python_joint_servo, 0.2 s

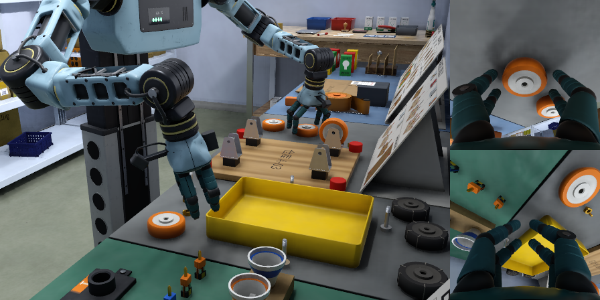R joints 30 49 -26 85 63 -86 -132, 521 -348 946, 14 19 -97, -82 57 -1, 13, tips 18 -14 131, 19 14 131, -19 14 131, -19 -14 131. L joints -9 61 -12 110 54 -94 84, 318 395 871, -19 10 -98, -49 -87 0, 86, tips 18 51 131, 19 -51 131, -19 -50 131, -19 50 131. Torso joints 803. Base. Camera 1019 -920 1316, -58 74 -34, 79 61 -1
right.servo_j([0.528, 0.863, -0.458, 1.490, 1.107, -1.504, -2.298])
right.gripper.move(0.013)
right.move_thumb(0.018, -0.014, 0.131)
right.move_index(0.019, 0.014, 0.131)
right.move_middle(-0.019, 0.014, 0.131)
right.move_ring(-0.019, -0.014, 0.131)
left.servo_j([-0.160, 1.057, -0.214, 1.924, 0.935, -1.633, 1.472])
left.gripper.move(0.086)
left.move_thumb(0.018, 0.051, 0.131)
left.move_index(0.019, -0.051, 0.131)
left.move_middle(-0.019, -0.050, 0.131)
left.move_ring(-0.019, 0.050, 0.131)
torso.move(0.803)
base.move(0.000, 0.000, 0.000)

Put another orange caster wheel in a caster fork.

right.move_thumb(0.018, -0.015, 0.131)
right.move_index(0.019, 0.015, 0.131)
left.servo_j([-0.161, 1.041, -0.233, 1.903, 0.910, -1.606, 1.466])
left.move_thumb(0.018, 0.052, 0.131)
left.move_middle(-0.019, -0.051, 0.131)
left.move_ring(-0.019, 0.051, 0.131)
